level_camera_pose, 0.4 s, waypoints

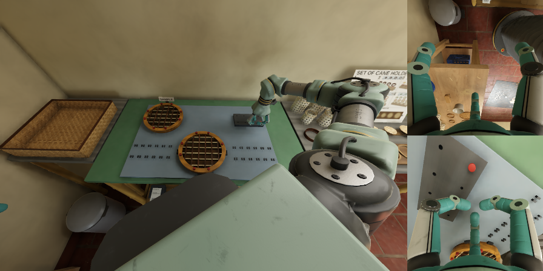R 296 580 533, 0 100 0, -2 0 -100, 18, tips 0 -17 133, 15 9 132, -15 8 132. L -515 328 11, 0 100 0, 86 0 51, 142, tips 0 82 147, 71 -41 147, -71 -41 147. Base. Head -30 53. Camera 645, 0 80 60, 100 0 0
R574645383500600500498500400018t500500500i500500500m500500500 L371582253500600500586500551142t500500500i500500500m500500500 B500500500 E500500

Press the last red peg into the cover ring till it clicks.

R587653392500600500498500400018m501500500
